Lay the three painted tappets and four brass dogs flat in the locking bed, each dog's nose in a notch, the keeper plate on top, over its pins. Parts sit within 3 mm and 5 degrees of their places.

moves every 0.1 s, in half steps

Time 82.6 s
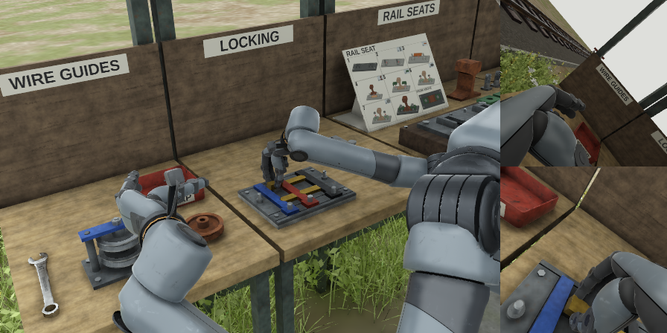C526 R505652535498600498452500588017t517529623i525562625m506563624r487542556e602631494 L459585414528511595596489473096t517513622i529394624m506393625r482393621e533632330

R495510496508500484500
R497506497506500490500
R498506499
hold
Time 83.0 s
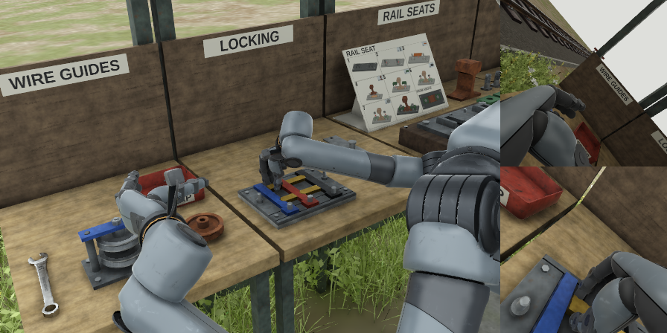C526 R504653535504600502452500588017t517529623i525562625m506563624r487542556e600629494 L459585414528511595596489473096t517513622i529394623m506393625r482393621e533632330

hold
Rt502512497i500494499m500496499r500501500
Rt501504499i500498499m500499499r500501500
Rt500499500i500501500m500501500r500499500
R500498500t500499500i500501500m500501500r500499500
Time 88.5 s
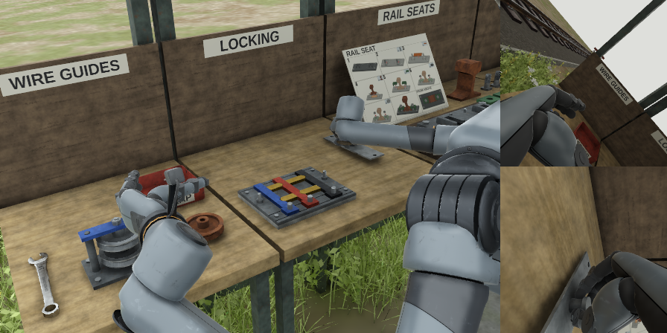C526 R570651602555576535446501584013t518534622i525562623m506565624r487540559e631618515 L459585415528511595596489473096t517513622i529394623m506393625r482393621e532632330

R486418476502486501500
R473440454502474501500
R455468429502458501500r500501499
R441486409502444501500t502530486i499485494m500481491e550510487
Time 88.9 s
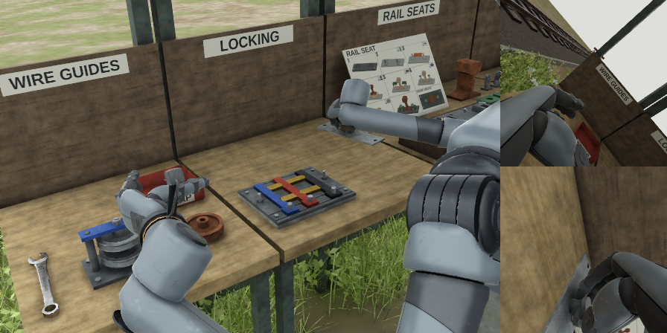C526 R564638593546576545430500572013t518534622i525561624m506565624r487542557e637618515 L459585415528511595596489473096t517513622i529394624m506393625r482393621e532632330

R435494396502436501500t502528488i499486495m500482492r500501499e553508487
R435496394502434504500t502527489i499487495e547506487
R434498392502432504500t502526489
R432496394500432503500t502525490i499488496m500483493
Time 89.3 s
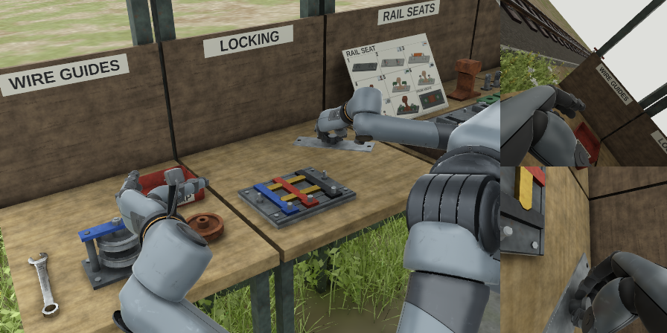C526 R549638572518576563405497530013t517533622i525561624m506565625r486542556e647619512 L459585415528511595596489473096t517513622i529394623m506393625r482393621e533632330

R434496395499432504500t502524490m500484493
R434498395499432504500t502523491i499489496
R433498397499432504500t501522491
R434494401499434504500t501521492i499490496m500485493
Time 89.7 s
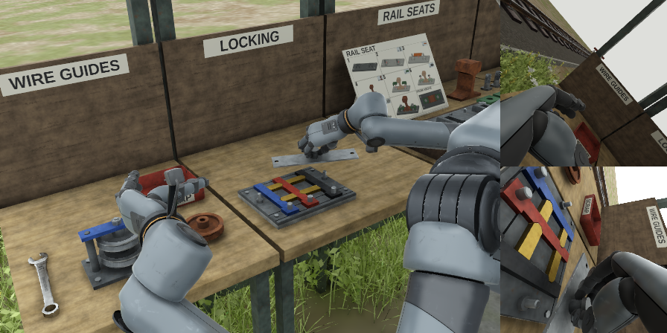C526 R533639550484576563402495480013t517533622i525561624m506565625r486542556e650617513 L459585415528511595596489473096t517513622i529394624m506393625r482393621e533632330

R439496410497438503500
R448498422497446503500
R464502449497464503500t502522492
R479508472497480503500t502524491i499490496m500484493
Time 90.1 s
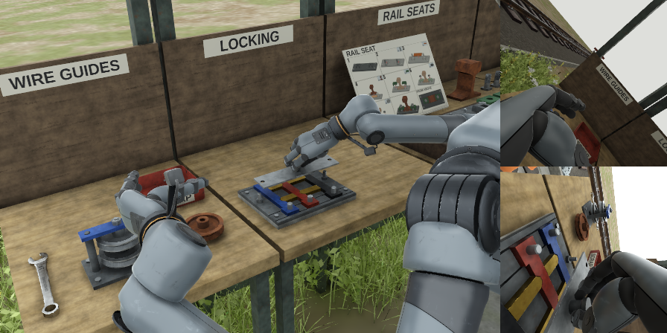C526 R521639534461576551416494446014t517533623i525560623m506565625r486542556e647612517 L459585415528511595596489473096t517513622i529394623m506393625r482393621e533632330

R492508488i499489496
R498508496t502525490
hold
Rt502524490
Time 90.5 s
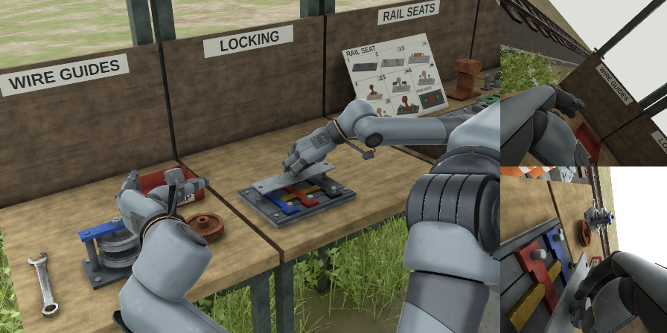C526 R520641532458577549418492443013t517533623i525560623m506565625r486542556e647612517 L459585415528511595596489473096t517513622i529394624m506393625r482393621e533632330

hold
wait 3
R501494498
hold
hold
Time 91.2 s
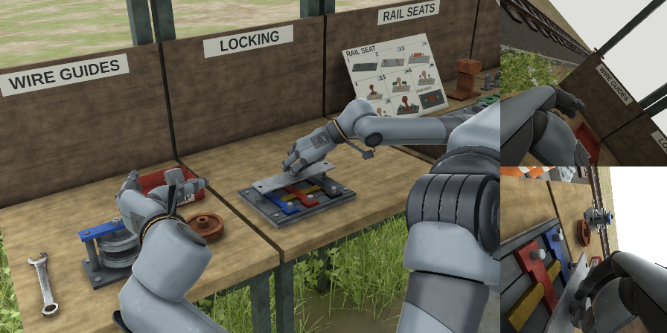C526 R520641532458577549418492443013t517533622i525560623m506565625r486542556e647612517 L459585415528511595596489473096t517513622i529394623m506393625r482393621e533632330

hold
R497498497494500498500
R494500498490500497500
R494504498491500498500
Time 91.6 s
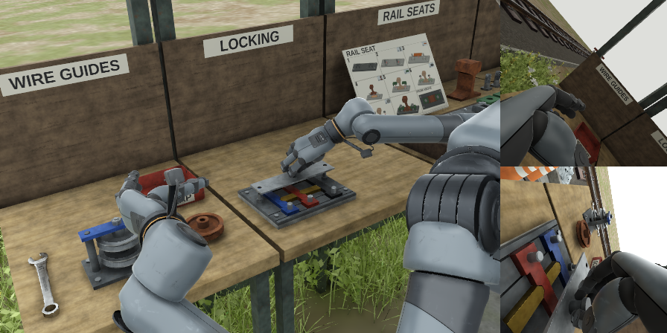C526 R519642532459579546418491443013t517533622i525560623m506565625r486542556e645612518 L459585415528511595596489473096t517513622i529394623m506393625r482393621e533632330

R498508499
R501506498
R504506498
R503504497
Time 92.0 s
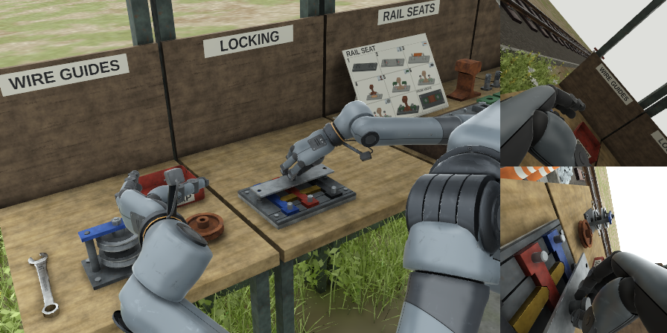C526 R519644532460580545418490443013t517533622i525560623m506565625r486542556e645612517 L459585415528511595596489473096t517513622i529394623m506393625r482393621e533632330

R501506498
R501508498
R501512498
R501512498
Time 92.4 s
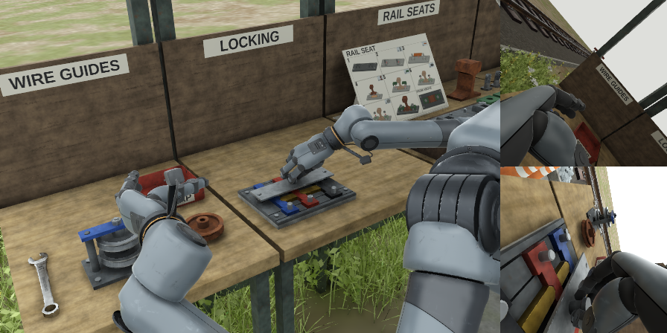C526 R519647532460580545418491443013t517533622i525560623m506565625r486542556e645613517 L459585415528511595596489473096t517513622i529394623m506393625r482393621e533632330

R501510498
R501506498
R501504498
hold
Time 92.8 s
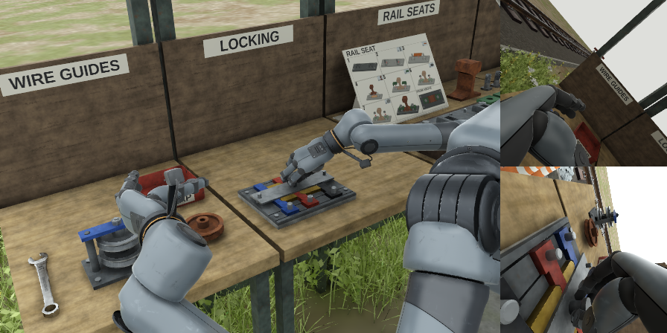C526 R519649532460580545418490443013t517533622i525560623m506565625r486542556e645614516 L459585415528511595596489473096t517513622i529394623m506393625r482393621e533632330

hold
R500500500t501518494i499492498m500487495
R500500500500498500500t500506498i500497499m500496498
Rt500499500i500501500m500501500
R501498498t500499500m500501500
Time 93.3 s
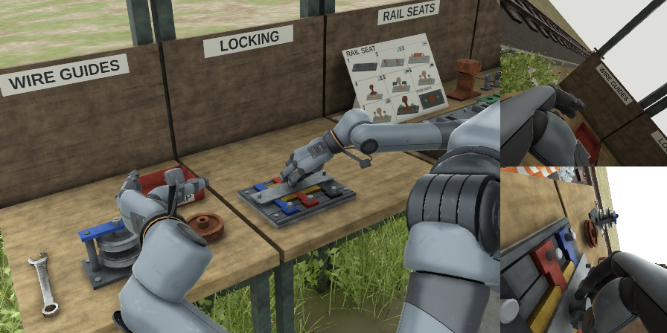C526 R519649532459580544419490443017t517531623i525561624m506566625r486542556e645614516 L459585415528511595596489473096t517513622i529394623m506393625r482393621e533632330

R501492498t500499500i500502500m500502500
R503480500t500498500i500502500m500502500
R503448503500502500500t500494499i501507500m500505499r500499502
R508418506502506501500t500487500i501514500m500510499r500499505
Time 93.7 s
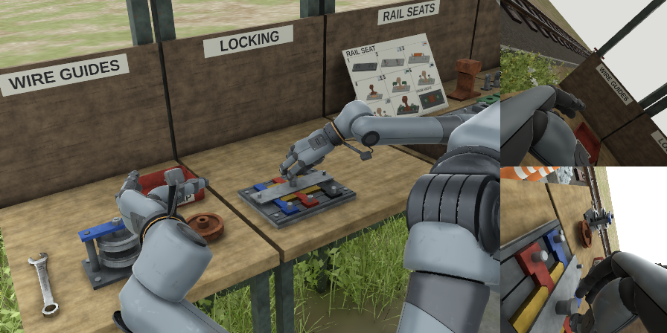C526 R519644532459580545418490443023t517528623i525565624m506569625r486542557e645612517 L459585415528511595596489473096t517513622i529394623m506393625r482393621e533632330

R523404522500518500500t500486500i501515500r500499505
R539398538498534499500t500491501i501509501m500506500r500499505
R558400559498550499500r500499505
R573412574500564500500r500499505
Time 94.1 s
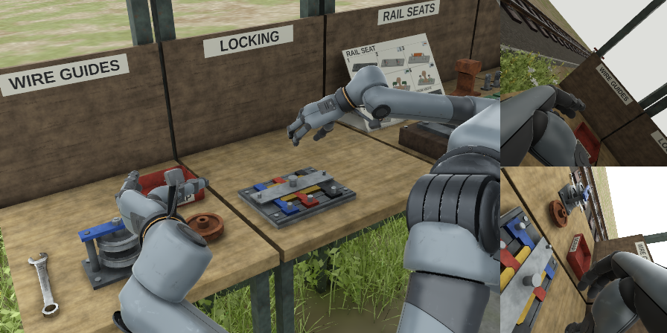C526 R529620542474580554405490470047t517515623i526578625m506578624r487540564e649605520 L459585414528510595596489473096t517513622i529394623m506393625r482393621e533632330

R581440584501570498500
R578468584501570498500
R568490575500562500500
R555500562500550500500
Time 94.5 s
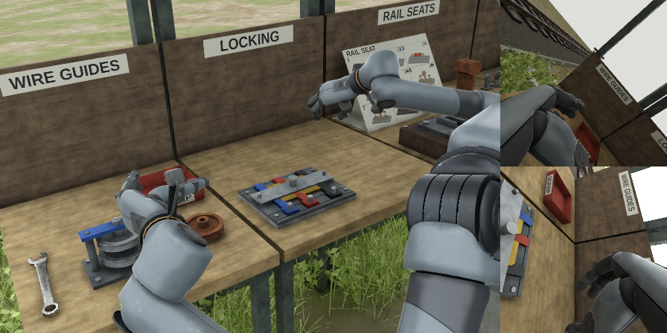C526 R546613559502580560402490517046t517515624i526578625m506578624r487540566e654603519 L459585415528511595596489473096t517513622i529394624m506393625r482393621e533632330

R536502541501532498500
R519502521501518498500
hold
R502502501
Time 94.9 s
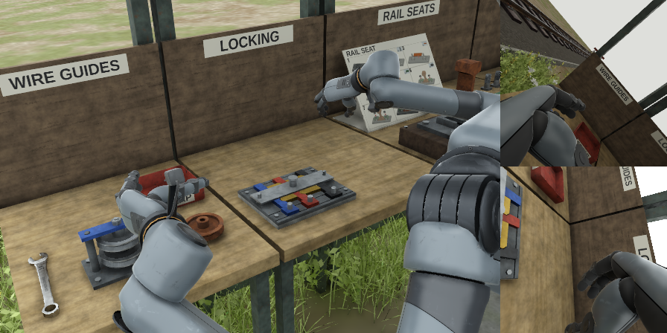C526 R550613563509580560405490528046t517515624i526578625m506578624r487540566e654604519 L459585414528511595596489473096t517513622i529394623m506393625r482393621e533632330

hold
hold
R500500500
hold
hold
R499502502
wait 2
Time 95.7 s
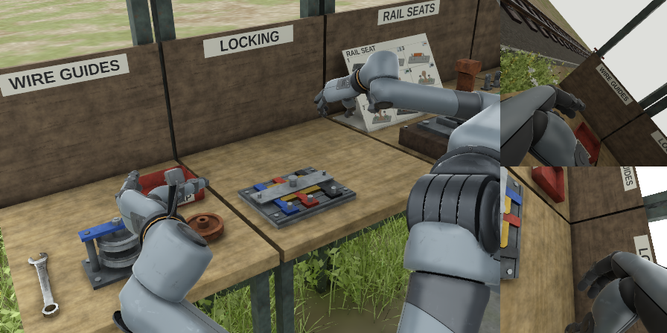C526 R550614563510580560405490528046t517515624i526578625m506578624r487540566e654604519 L459585414528511595596489473096t517513622i529394624m506393625r482393621e533632330

hold
hold
hold
hold
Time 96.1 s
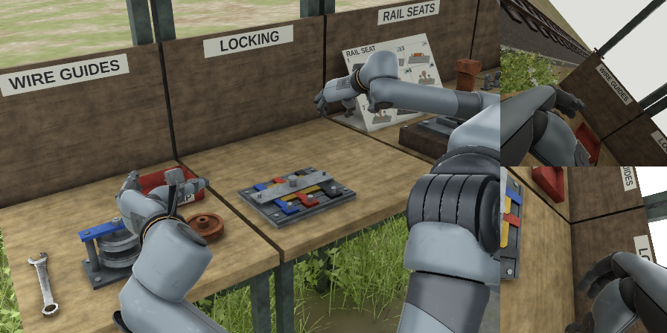C526 R550614563510580560405490528046t517515624i526578625m506578624r487540566e654604519 L459585414528511595596489473096t517513622i529394623m506393625r482393621e533632330

hold
hold
hold
hold
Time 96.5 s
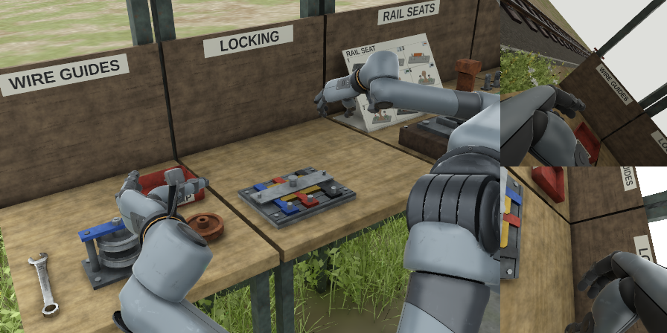C526 R550614563510580560405490528046t517515624i526578625m506578624r487540566e654604519 L459585414528511595596489473096t517513622i529394624m506393625r482393621e533632330

done
